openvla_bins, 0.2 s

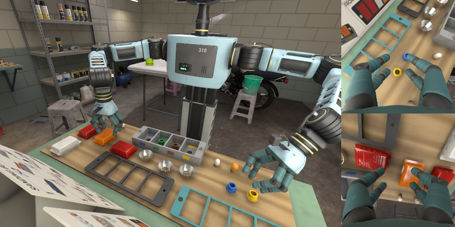R -255 67 664, -4 88 46, -98 -14 17, 53, tips 19 -35 131, 19 34 131, -19 34 131, -19 -34 131. L 241 185 454, -65 71 29, -12 -47 88, 33, tips 19 25 131, 19 -25 131, -19 -25 131, -19 25 131. Base. Camera 464, 4 -88 -47

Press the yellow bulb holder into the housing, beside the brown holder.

128 128 128 128 128 128 121 128 128 128 128 128 128 128 128 128 128 128 128 128 129 128 128 128 128 75 128 128 128 128 128 128 128 128 128 128 128 128 128 128 128
